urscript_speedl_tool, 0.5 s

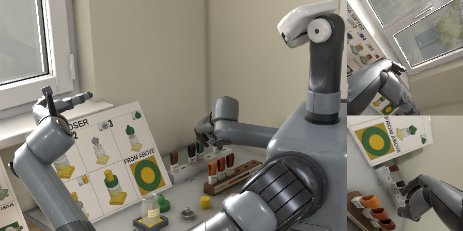R 107 700 1714, 31 84 45, -74 -8 66, 31, tips 17 23 124, 26 71 125, 6 71 125, -13 40 67. L -259 402 1283, 45 -12 89, 85 -25 -46, 96, tips 17 13 122, 29 -106 124, 6 -107 125, -18 -107 121. Camera 839, -1 33 94, 100 3 0

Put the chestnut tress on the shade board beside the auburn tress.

speedl(in_tool([0.052, 0.098, -0.023, 0.10, 0.40, 0.01]), a=5) # right
rq_move(171) # right
set_thumb([0.000, 0.000, 0.000]) # right
set_index([0.000, 0.000, 0.000]) # right
set_middle([0.000, 0.000, 0.000]) # right
set_ring([0.000, 0.000, 0.000]) # right
speedl(in_tool([0.000, 0.000, 0.000, 0.00, 0.00, 0.00]), a=5) # left
rq_move(0) # left
set_thumb([0.000, 0.000, 0.000]) # left
set_index([0.000, 0.000, 0.000]) # left
set_middle([0.000, 0.000, 0.000]) # left
set_ring([0.000, 0.000, 0.000]) # left
